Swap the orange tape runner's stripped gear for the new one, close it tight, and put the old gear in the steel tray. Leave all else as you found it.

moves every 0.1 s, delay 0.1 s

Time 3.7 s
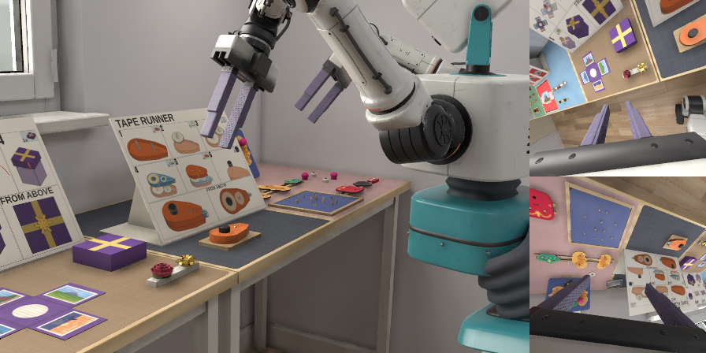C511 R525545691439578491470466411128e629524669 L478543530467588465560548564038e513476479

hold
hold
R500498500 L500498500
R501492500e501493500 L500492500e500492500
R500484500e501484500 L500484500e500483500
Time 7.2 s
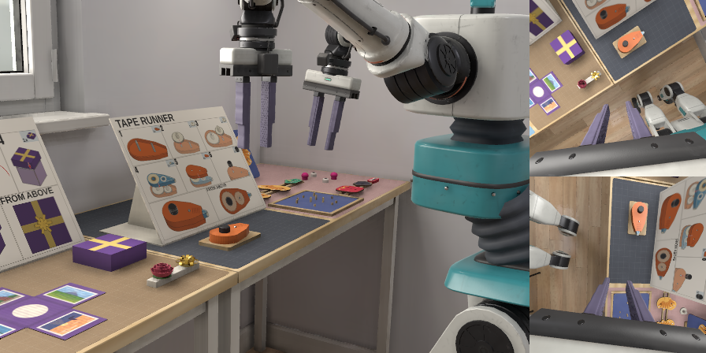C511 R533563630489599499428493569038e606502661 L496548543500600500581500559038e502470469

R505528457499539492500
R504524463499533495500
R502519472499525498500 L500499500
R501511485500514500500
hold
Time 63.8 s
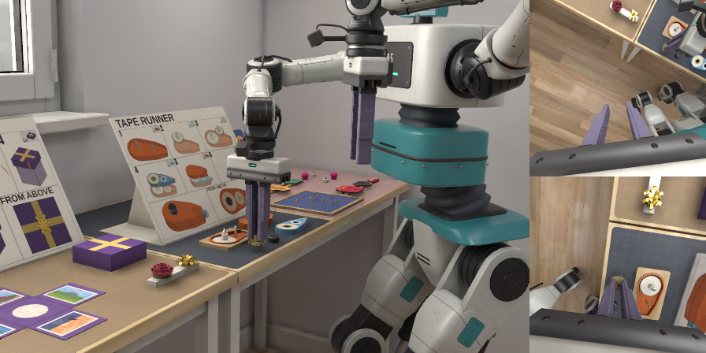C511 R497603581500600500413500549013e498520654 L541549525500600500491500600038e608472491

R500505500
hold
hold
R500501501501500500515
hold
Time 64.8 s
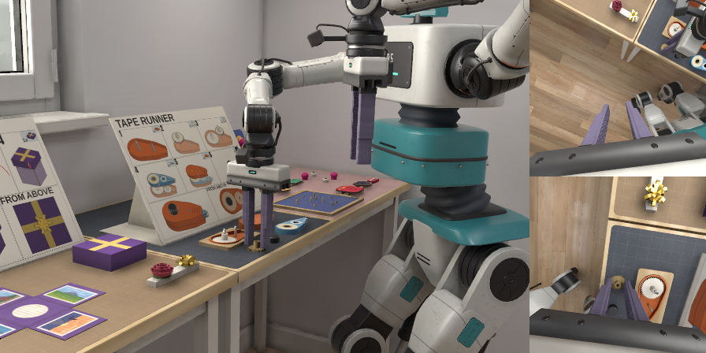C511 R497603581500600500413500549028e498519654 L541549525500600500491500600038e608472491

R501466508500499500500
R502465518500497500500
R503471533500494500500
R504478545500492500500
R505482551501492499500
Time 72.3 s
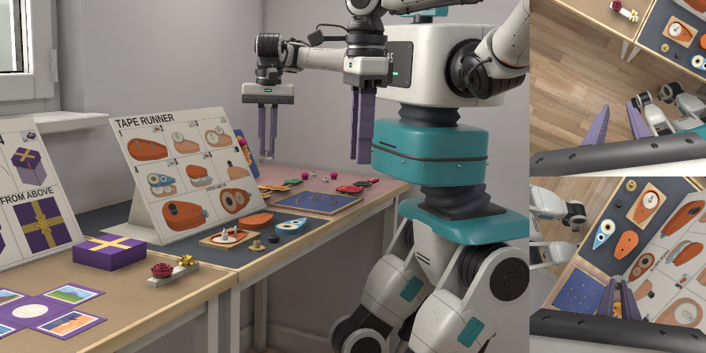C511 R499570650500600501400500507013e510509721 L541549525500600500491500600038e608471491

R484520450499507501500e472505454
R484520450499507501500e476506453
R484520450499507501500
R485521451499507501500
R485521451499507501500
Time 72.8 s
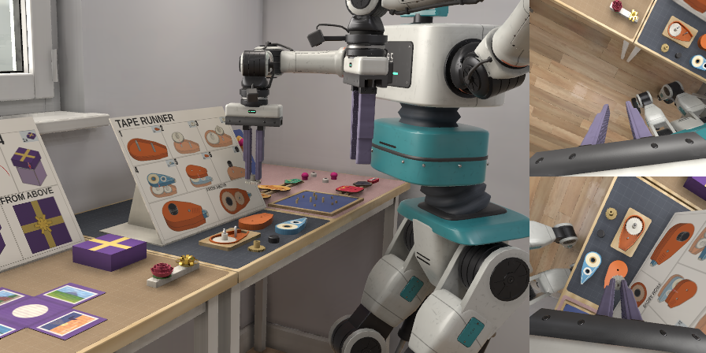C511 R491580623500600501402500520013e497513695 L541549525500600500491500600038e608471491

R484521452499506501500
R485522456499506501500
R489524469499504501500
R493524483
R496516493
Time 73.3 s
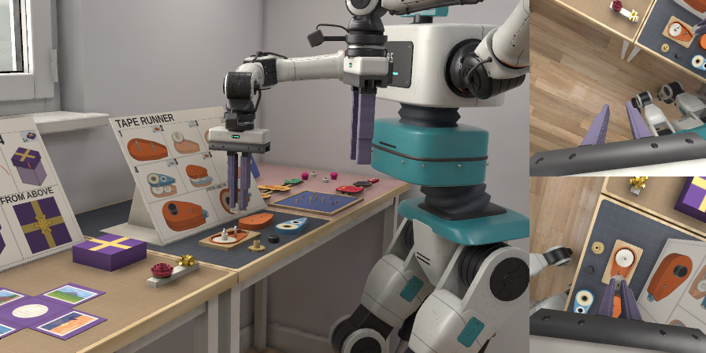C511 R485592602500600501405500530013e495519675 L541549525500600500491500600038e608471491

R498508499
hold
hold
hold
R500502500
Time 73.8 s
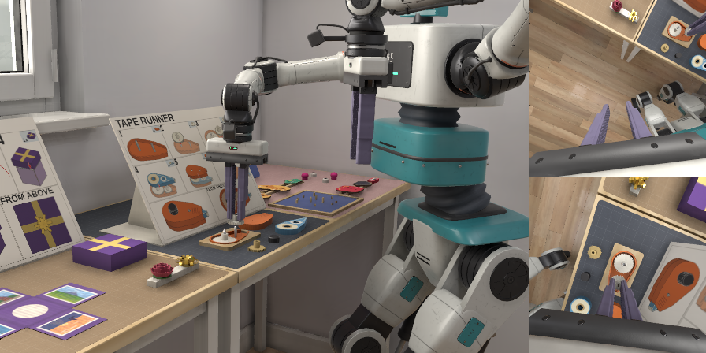C511 R484596601500600500404500530013e495520675 L541549525500600500491500600038e608472491

R500504500
R500504500
R500503499
R500504499
R500504500
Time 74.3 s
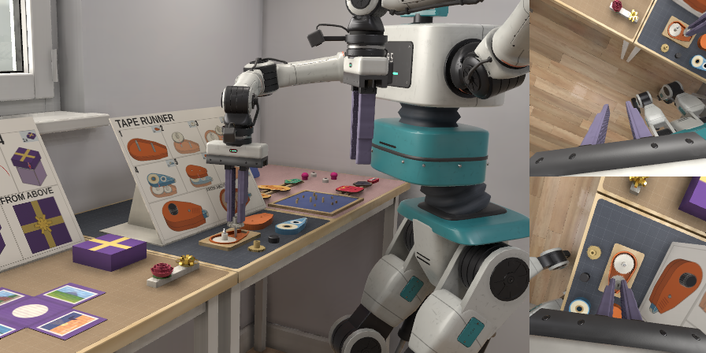C511 R484598601500600500404500530013e496521674 L541549525500600500491500600038e608472491

R500505500
R500507500
R500509500
R500508500
R500508500
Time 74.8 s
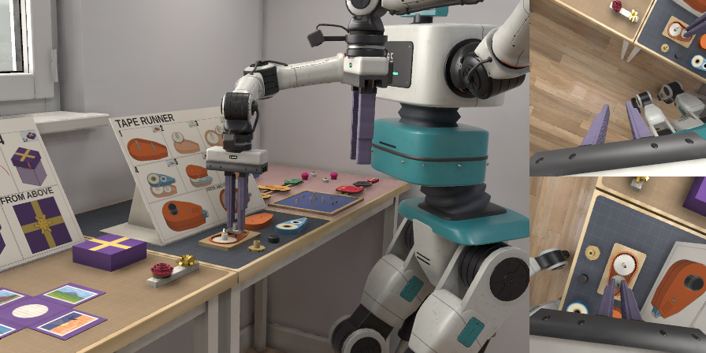C511 R484601601500600500404500530013e496523674 L541549525500600500491500600038e608472491

R500508500
R500506500
R500504500
hold
hold
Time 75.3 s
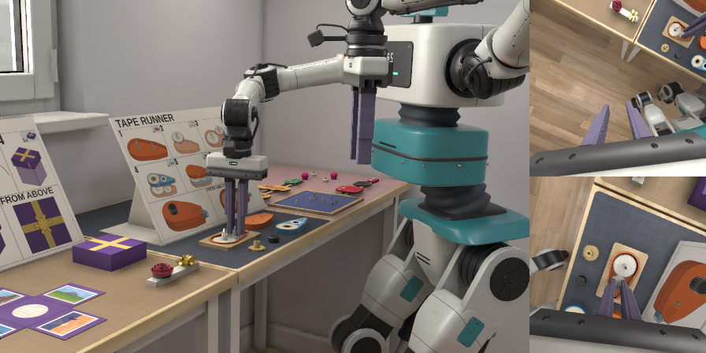C511 R484604601500600500404500530013e496524674 L541549525500600500491500600038e608472491

R500500500500501500515
hold
hold
hold
R500498500
R500488501
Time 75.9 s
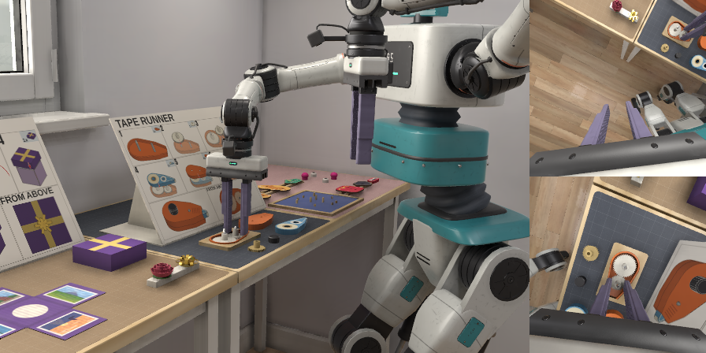C511 R484604601500600500405500530028e496524674 L541549525500600500491500600038e608472491

R503477502500500500540
R514475508500503500540
R527480515500506500523
R536488521500507500500
R541495523500508499500
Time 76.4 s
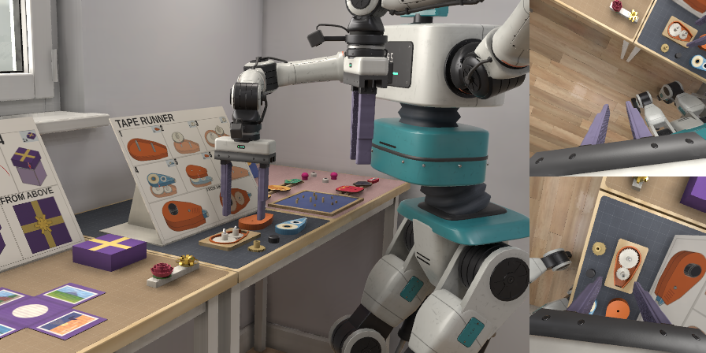C511 R492594605499600500407499536072e496520682 L541549525500600500491500600038e608472491

R543499524501509499500
R542501524501509499500
R533504519501507499500e502500513
R522508512500504499500e502502508
R510507506500502499500
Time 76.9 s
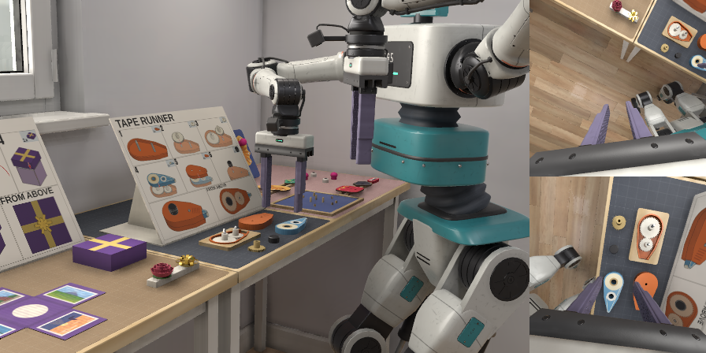C511 R512594617499600500413499549072e497520690 L541549525500600500491500600038e608472491

R503505502
hold
hold
hold
R500512500
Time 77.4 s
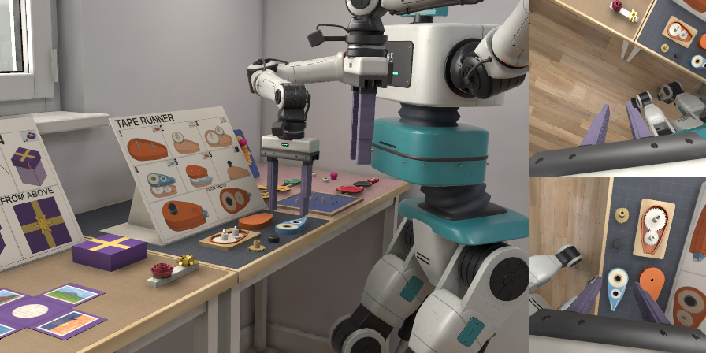C511 R514596618500600500413500550072e497521691 L541549525500600500491500600038e608471491

R500523500
R500524500
R500518500
R500511500
R500504500
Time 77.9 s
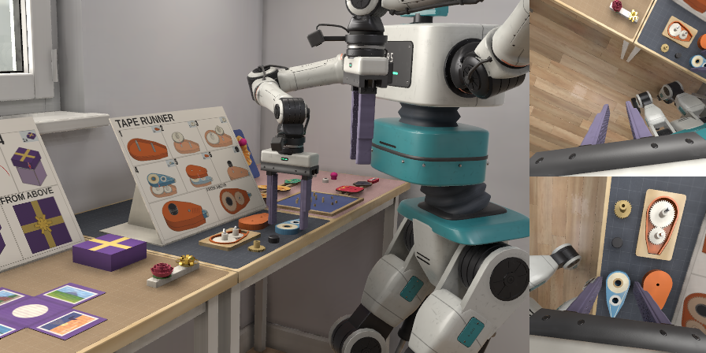C511 R514606618500600500413500550072e498527690 L541549525500600500491500600038e608471491

R500501500
R500500500500500500472
hold
hold
R500500500
hold
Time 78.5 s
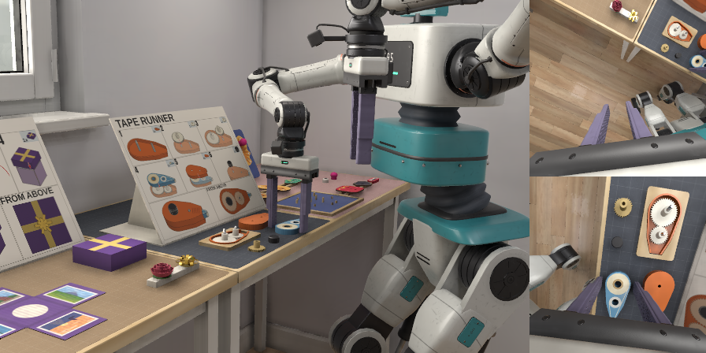C511 R514606618500600500413500550060e498527690 L541549525500600500491500600038e608471491

hold
hold
hold
R499487499
R496474497
R489469492
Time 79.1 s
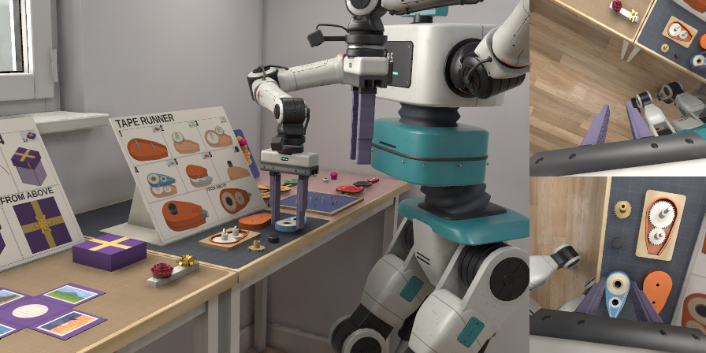C511 R513600617500600500413500550055e498524690 L541549525500600500491500600038e608471491

R481472485
R470481478
R463491473500501500500
R459497470
R458499469
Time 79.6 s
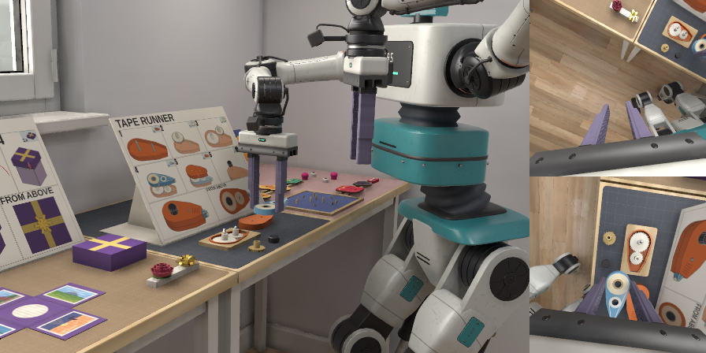C511 R497592605501600500414501551055e496520680 L541549525500600500491500600038e608471491

R458500468
R460501470500501502500
R470508478
R482515487
R491513495499500501500
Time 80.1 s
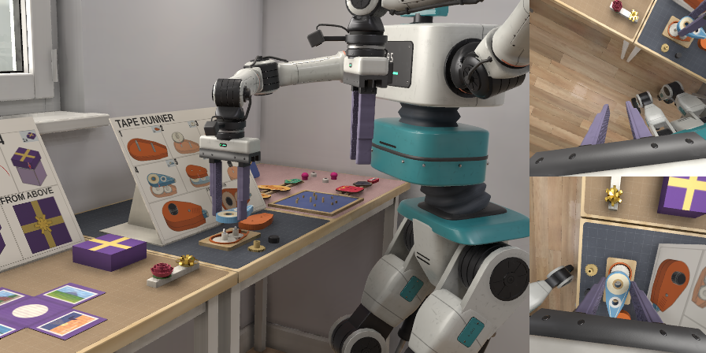C511 R480595592500600501414500551055e496521664 L541549525500600500491500600038e608471491

R497507498
hold
hold
hold
R500505501
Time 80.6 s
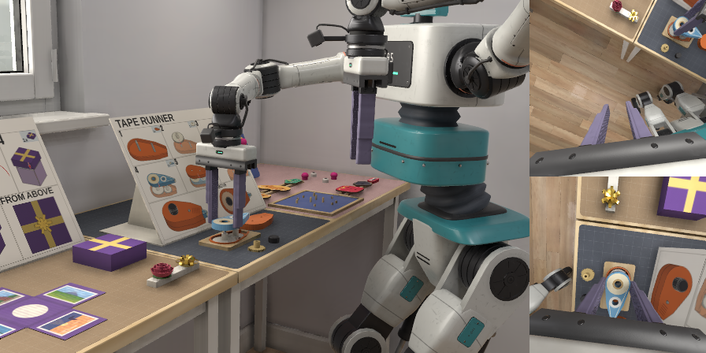C511 R479597591500600500414500551055e496521664 L541549525500600500491500600038e608471491

R500510501
R500509501
R500505500
R500504500
R500505500
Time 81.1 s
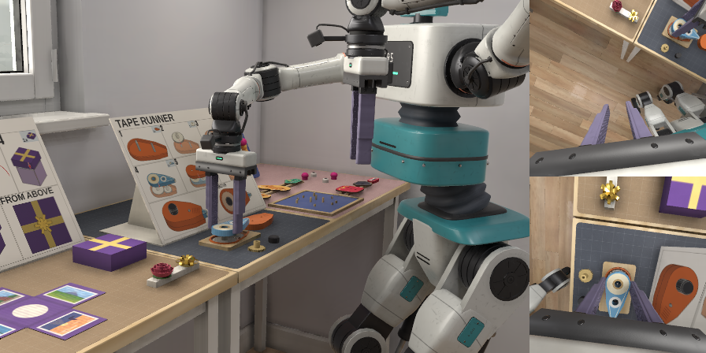C511 R479600592500600500414500551055e497523664 L541549525500600500491500600038e608471491

hold
hold
hold
R500504500
R500508500
R501507500
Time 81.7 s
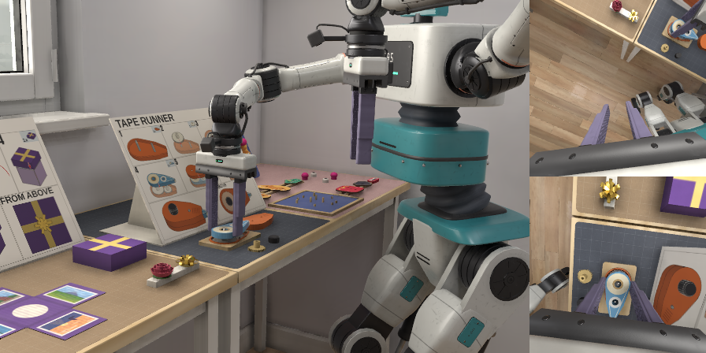C511 R479603592500600500414500551055e497525664 L541549525500600500491500600038e608471491

R500503500
R500501500
hold
hold
R500500500500500500517
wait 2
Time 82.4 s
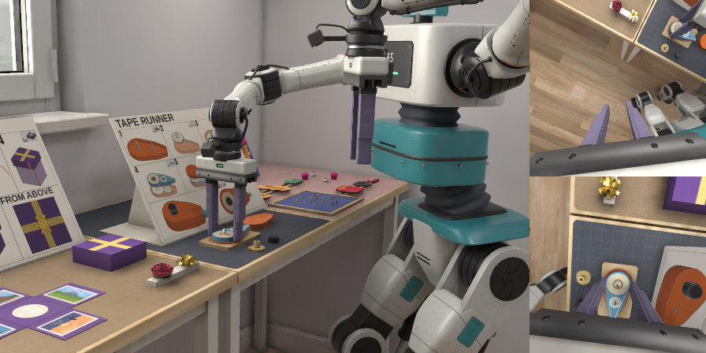C511 R479604592500600500414500551055e497525663 L541549525500600500491500600038e608471491

hold
hold
hold
R500498500
R500489500
R500478501500500500510
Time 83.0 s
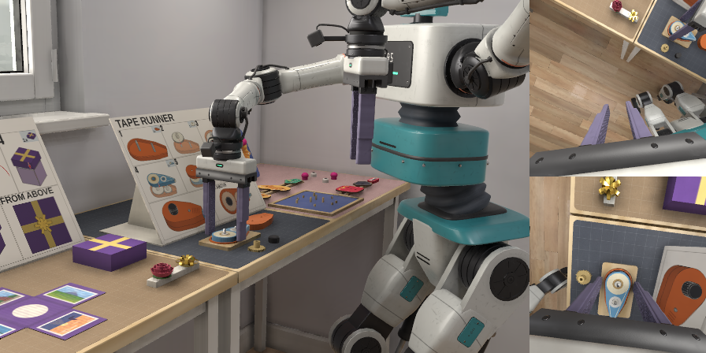C511 R479602592500600500414500551072e497524664 L541549525500600500491500600038e608471491

R502471506
R506472513
R511482526
R515494538500499500500
R517501544
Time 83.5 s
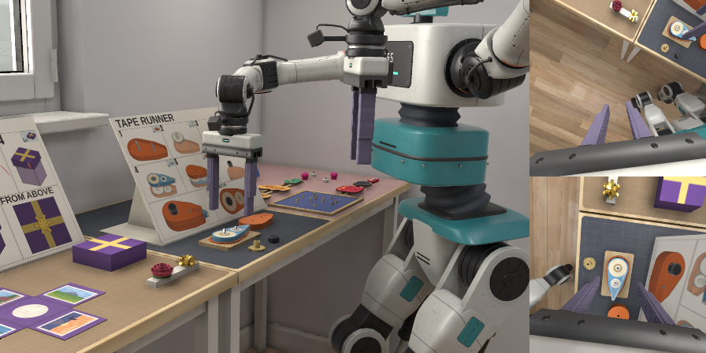C511 R483591602499600500414499551082e495519677 L541549525500600500491500600038e608472491

R518503545
R518504544501499499500e507497544
R517505542
R513507532
R509510521
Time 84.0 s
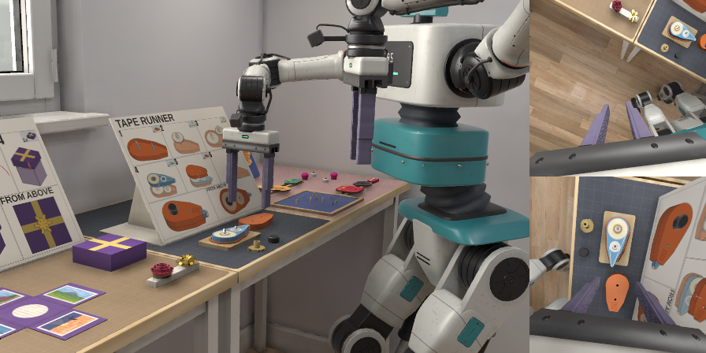C511 R492593624499600500413499550082e499518699 L541549525500600500491500600038e608472491

R505508510
R501505503
R500503500
hold
hold
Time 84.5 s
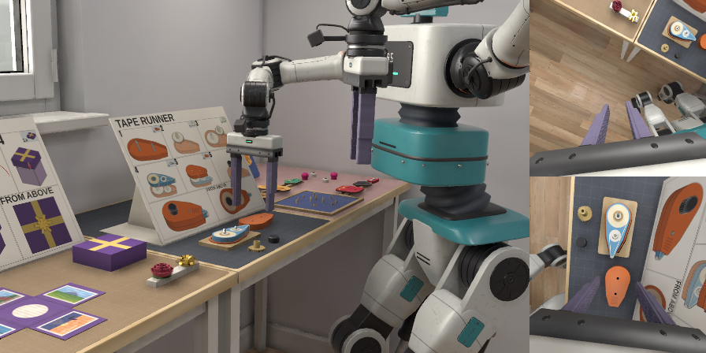C511 R493596627500600500413500550082e500519701 L541549525500600500491500600038e608472491

hold
R500512500
R500523500
R500524500
R500518500
R500510500
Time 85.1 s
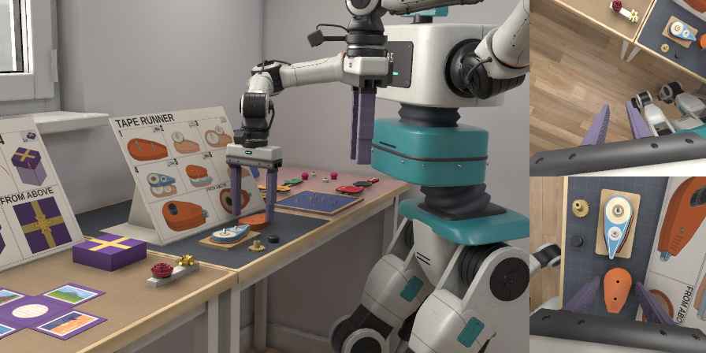C511 R493604627500600500413500550082e500524700 L541549525500600500491500600038e608472491

R500505500
hold
hold
R500500500500500500472
hold
hold
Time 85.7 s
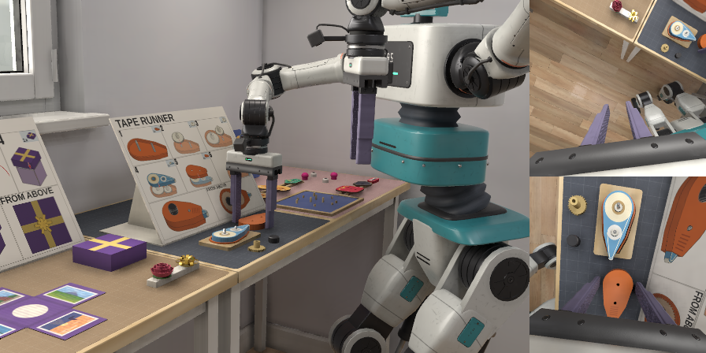C511 R493606627500600500413500550082e500524700 L541549525500600500491500600038e608472491

hold
hold
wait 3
R500488500
R499476498
R496471491
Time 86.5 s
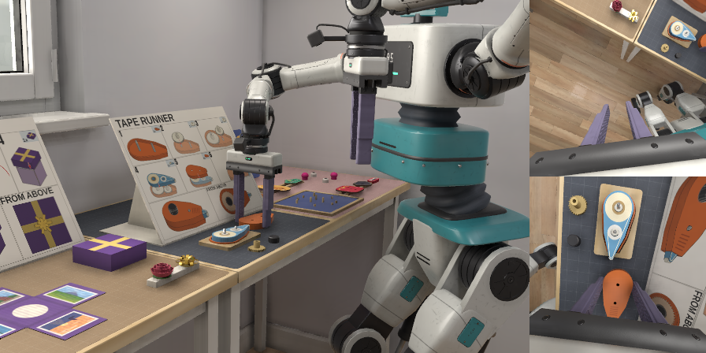C511 R493603627500600500413500550065e500522700 L541549525500600500491500600038e608472491

R493473482
R489481471
R485489462
R483496458
R482499457499501501500
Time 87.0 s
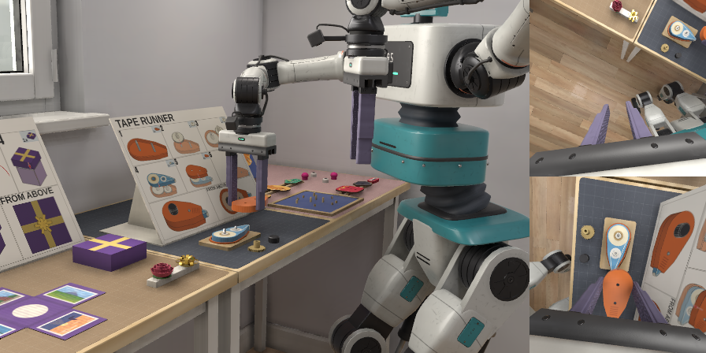C511 R487592612500600501413500550065e496519684 L541549525500600500491500600038e608471491

R482500456499501501500
R483501458
R488508470
R492514484
R496512494
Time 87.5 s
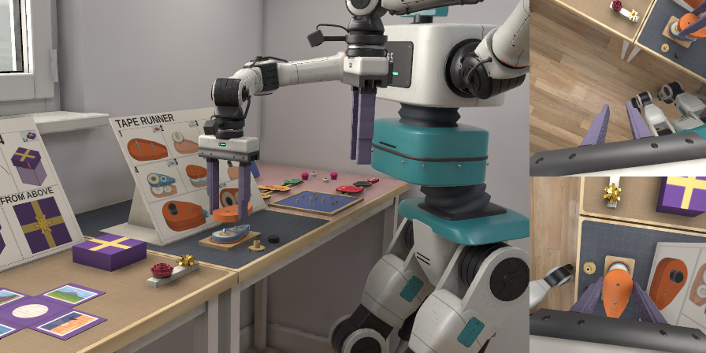C511 R480595593500600501414500551065e496521665 L541549525500600500491500600038e608471491

R499506498
hold
hold
hold
R500505500500501500500
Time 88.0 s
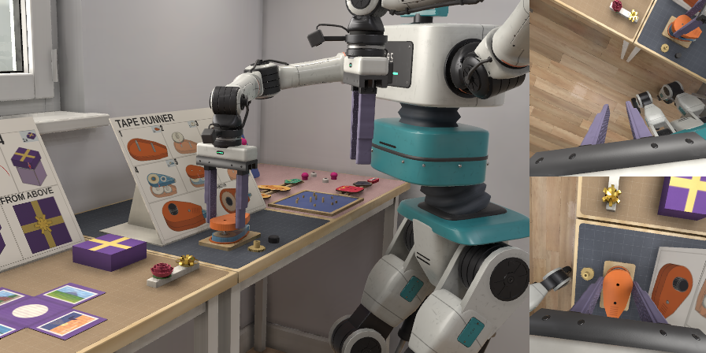C511 R479597592500600500414500551065e496522664 L541549525500600500491500600038e608472491

R500509500
R500508500
R500505500
R500504500
R500504500
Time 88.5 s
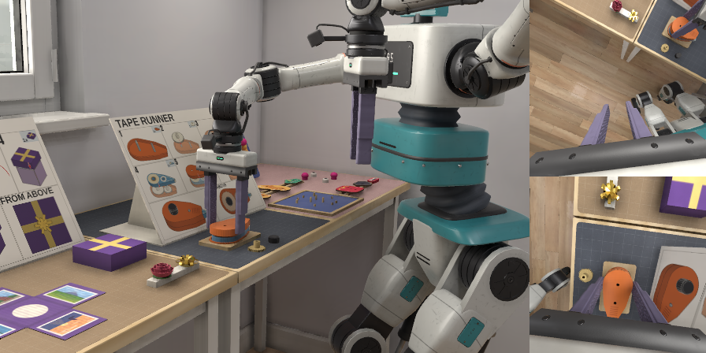C511 R479600592500600500414500551065e497524664 L541549525500600500491500600038e608472491

R500506500
R500508501
R500506501
R500504500
hold
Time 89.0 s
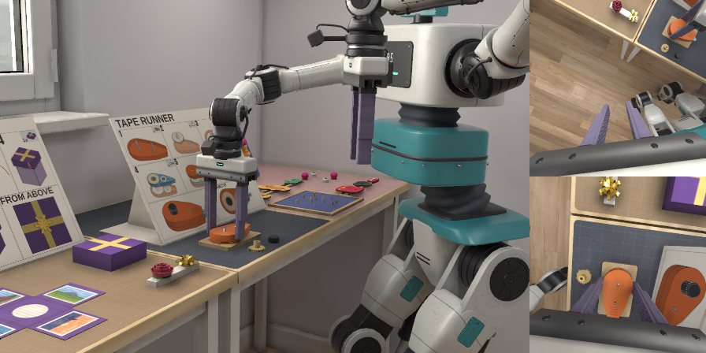C511 R479604592500600500414500551065e497525664 L541549525500600500491500600038e608472491

hold
R500500500500500500517
hold
hold
hold
R500498500
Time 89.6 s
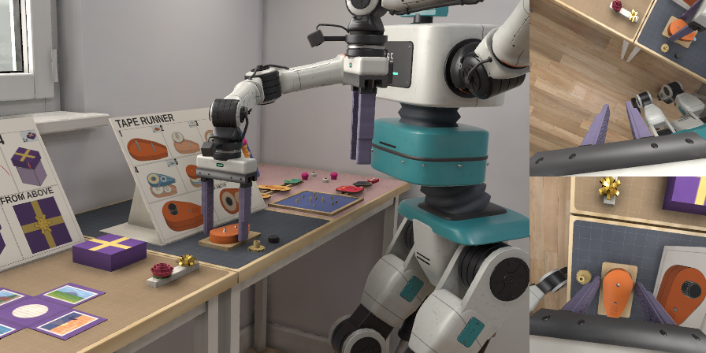C511 R479604592500600500414500551082e497525664 L541549525500600500491500600038e608472491

R500487500
R502475501500497500460
R510474502500484500460
R519480503500470500460
R524489503500462500460
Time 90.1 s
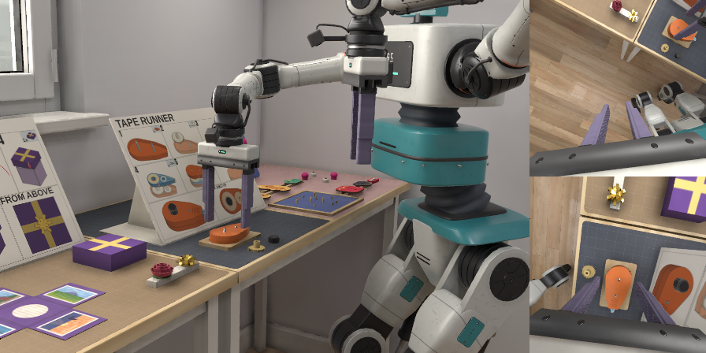C511 R482594592499600500407499536070e496520667 L541549525500600500491500600038e608472491

R526497504500458499479
R528501504501456499500
R528501505501456500500
R528500505500457500500e499495504
R527501504500458499500
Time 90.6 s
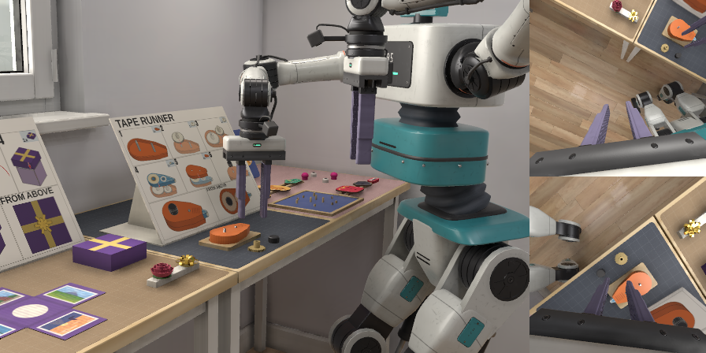C511 R497593595499600500409499458038e495518670 L541549525500600500491500600038e608472491

R523505503501464499500
R517508503501472499500
R509507502500485499500
R503505501
R501502500500500500500
